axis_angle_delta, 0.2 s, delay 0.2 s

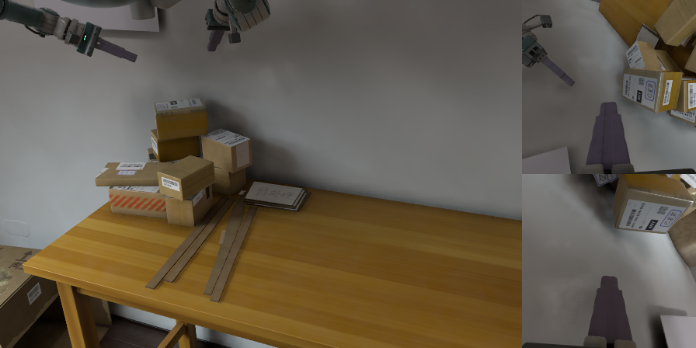R 475 51 408, 44 55 -71, -69 71 13, 0. L 348 229 398, 47 -75 -47, -39 30 -87, 0. Camera -853 -674 739, 82 37 -44, 39 -92 -4

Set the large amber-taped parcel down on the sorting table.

right position: 0.0 -0.1 -3.9; rotation: -0.02 0.48 -0.88 0.1; gripper: 0.0
left position: 0.0 0.0 -3.7; gripper: 0.1
